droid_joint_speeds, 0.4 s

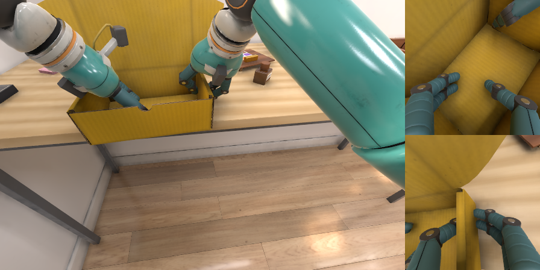R joints 39 11 -22 102 12 -88 129, 540 -54 827, 53 20 -82, 3 -98 -21, 6, tips 0 -13 142, 12 9 142, -12 12 144. L joints 33 10 -11 108 24 -95 66, 497 85 821, 39 -34 -86, -77 -63 -10, 45, tips 0 30 144, 12 -30 146, -12 -34 146. Torso joints 469. Base. Head -8 44. Camera 187 -11 1023, 72 -10 -69, -13 -99 0

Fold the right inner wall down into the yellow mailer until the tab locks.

[-0.06, 0.01, 0.09, 0.04, 0.12, 0.09, -0.01, 1.00, 0.000, 0.005, 0.000, 0.000, -0.005, 0.002, 0.000, -0.012, -0.003, 0.00, 0.00, 0.00, 0.00, 0.00, 0.00, 0.00, 0.66, 0.000, 0.000, 0.000, 0.000, 0.000, 0.000, 0.000, 0.000, 0.000, 0.000, 0.000, 0.000, 0.000, 0.00, 0.00]
